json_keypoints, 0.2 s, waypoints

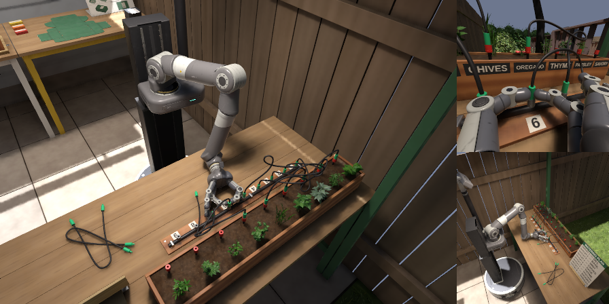R 680 -6 877, 97 -24 -4, -24 -97 1, 4, tips 0 -16 159, 30 96 176, 0 12 160, -30 95 176. Base. Camera 1258 -405 1873, -59 39 -70, 52 85 4
{"arm": {"points": [564.1, 23.6, 880.8, 683.3, 6.1, 876.6, 677.4, -17.5, 876.7], "thumb": [0.0, -16.0, 158.8], "index": [30.3, 95.5, 176.2], "middle": [0.0, 11.6, 160.2], "ring": [-30.3, 95.1, 176.4]}, "base": [0.0, 0.0, 0.000]}

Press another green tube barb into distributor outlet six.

{"arm": {"points": [562.9, 24.0, 869.7, 681.6, 4.5, 864.1, 676.7, -14.9, 864.2], "thumb": [0.0, 0.9, 147.4], "middle": [0.0, -14.1, 141.5]}, "base": [0.1, 0.0, 0.000]}
